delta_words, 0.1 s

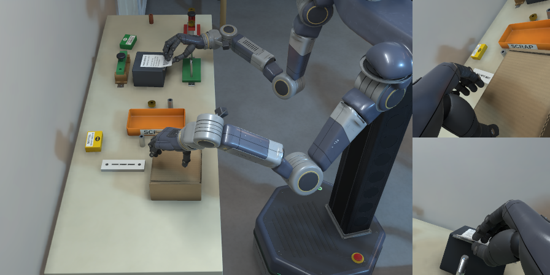R -128 1054 1507, -68 57 -46, -66 -75 3, 2, tips 15 39 124, 21 53 125, 4 58 125, -12 63 122, -28 54 110. L -91 1003 970, -7 99 11, 80 13 -58, 66, tips 15 -7 125, 21 -87 125, 4 -88 125, -12 -88 122, -27 -89 109. Base. Camera 1140, 0 69 72, 100 0 0

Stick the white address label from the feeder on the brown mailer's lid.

R left 1 tipaway 0 close 2t501505498i500496498m500498499r500500500l500499499 L right 0 tipaway 0t500500500i500500500m500500500r500500500l500499500 B500500500
